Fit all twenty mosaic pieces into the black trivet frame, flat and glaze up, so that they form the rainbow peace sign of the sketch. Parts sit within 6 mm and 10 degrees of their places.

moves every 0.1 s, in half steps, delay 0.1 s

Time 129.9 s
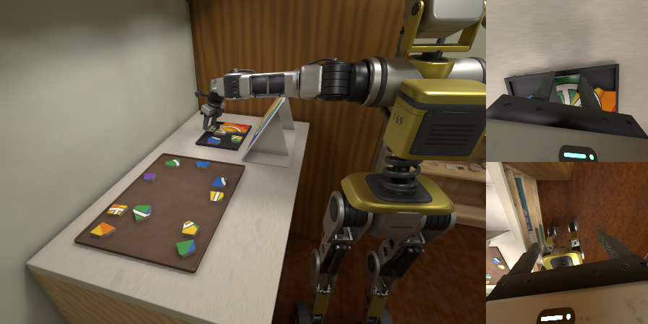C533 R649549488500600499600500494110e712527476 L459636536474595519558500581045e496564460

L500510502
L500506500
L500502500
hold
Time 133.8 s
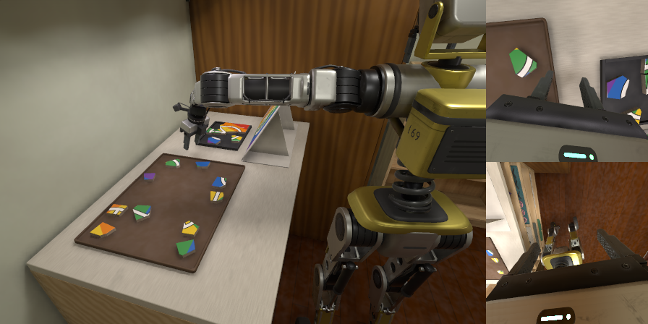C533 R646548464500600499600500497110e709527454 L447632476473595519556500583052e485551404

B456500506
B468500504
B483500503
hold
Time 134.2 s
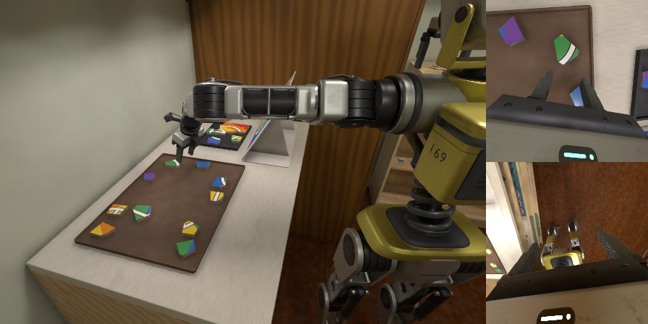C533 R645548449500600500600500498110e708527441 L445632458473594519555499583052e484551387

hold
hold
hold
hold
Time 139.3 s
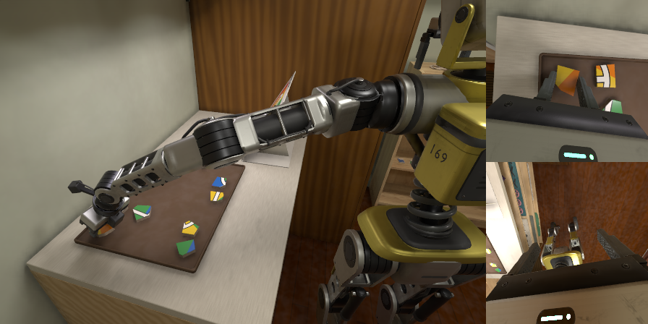C533 R645549450500600499600500498110e708527441 L399640380452585523543500590033e489560358

L500498498
L500486500
L500470500
L500456500
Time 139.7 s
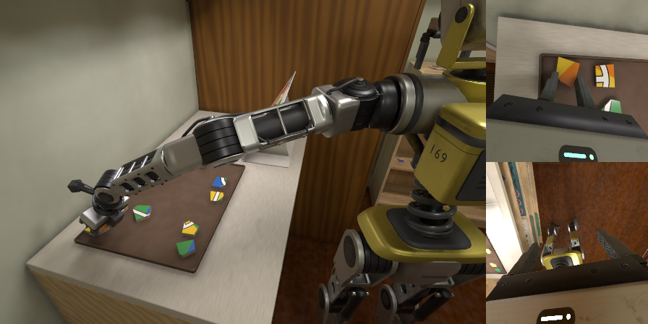C533 R645549450500600499600500498110e708527441 L399638380452585523543500590033e489557357

L500452500e505466484
L500470500e505482488
hold
L500500500
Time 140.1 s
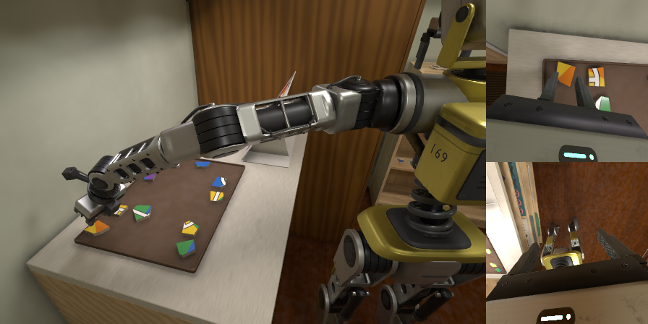C533 R645549450500600499600500498110e708527441 L400630380452585523543500590033e490553355

hold
B501500501
B501500510
B500500527
R498500500 B500500543
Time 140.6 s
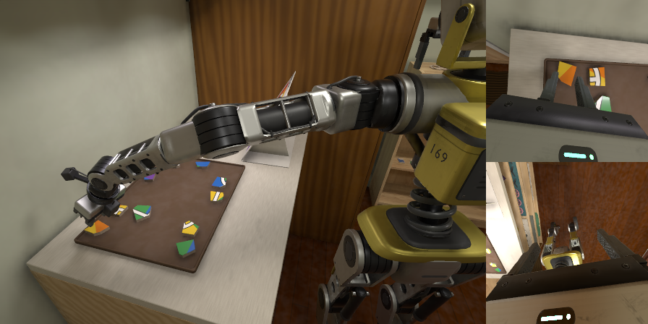C533 R643549451500600499600500500110e705527445 L399630376452585522541500591033e490553350

L499502494 B501500554
B501500559
B501500556
B501500546
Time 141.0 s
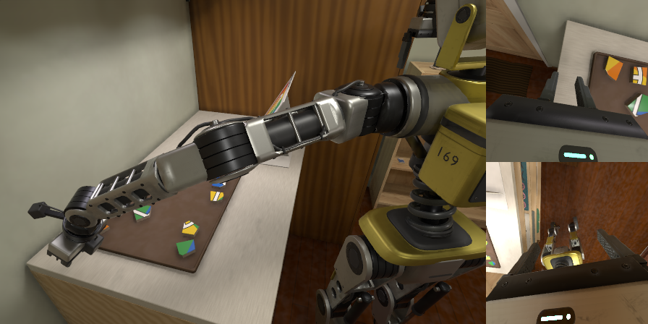C533 R629549455500600499599500517110e691527460 L402630339449585513525500597033e496553330

B500500530
L499498502 B501500514
L500498506 B510500510
R502500501 B525500519
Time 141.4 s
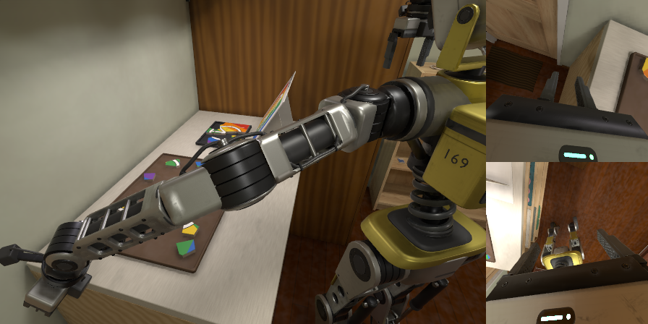C533 R622548456500600499597500525110e685527466 L405630323448585509517499599033e498553323

R498502506 L499500502 B538501530
B543502535
L498502499 B538501531
B524500520
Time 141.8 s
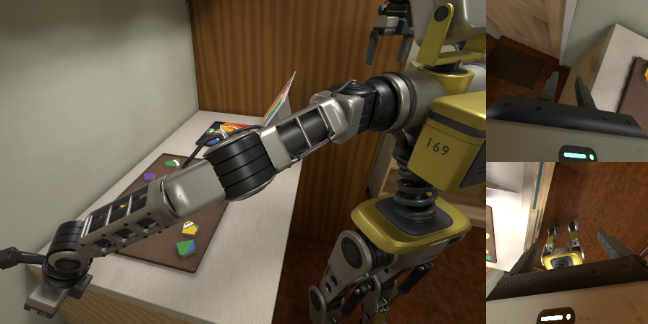C533 R609549473500600499594500534110e670527489 L405630320447585504508500600033e499553329

L500500500
hold
L502500496
hold
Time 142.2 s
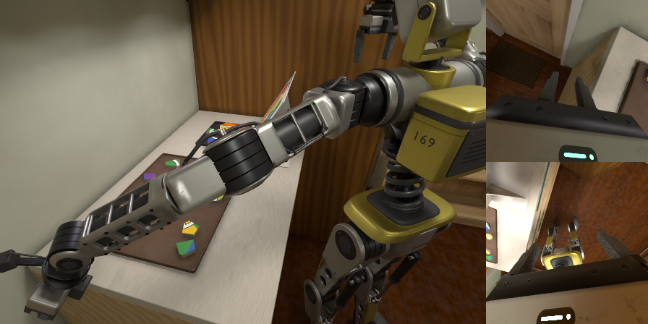C533 R606548476500600499593500536110e668527492 L405630319447585503506500600033e498553330

hold
hold
hold
L498500504500500500505
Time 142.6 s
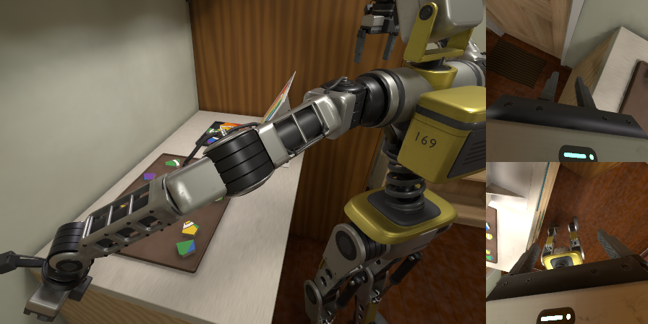C533 R606548476500600499593500536110e668527492 L405630319447585503506500600033e499553330

L497500510500502500510
L496500527500506500500
L493500546500510500505
L488502570500516500500
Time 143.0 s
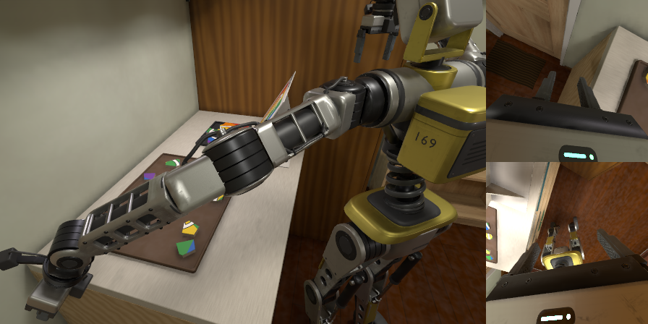C533 R606548476500600499593500536110e668527492 L404630324447585505509500600048e497552331

L485506593500520500506
L481506611500524500500
L478508621500526500500
L478510625500526500500
